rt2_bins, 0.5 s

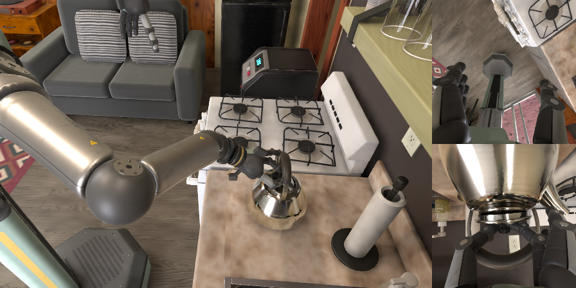R 566 -599 1002, 61 -58 -53, 68 73 -1, 14, tips 0 -17 144, 23 79 145, 0 15 145, -23 79 145. L 477 -73 1278, 0 0 -100, 0 -100 0, 126, tips 0 76 145, 23 -74 147, 0 -74 147, -23 -74 147. Camera 51 -863 1640, 50 53 -68, 73 -68 0

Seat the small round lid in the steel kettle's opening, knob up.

0 129 127 141 128 128 128 254 128 128 128 128 128 128 128 128 128 128 128 128 129 127 128 128 128 128 0 128 128 128 128 128 128 128 128 128 128 128 128
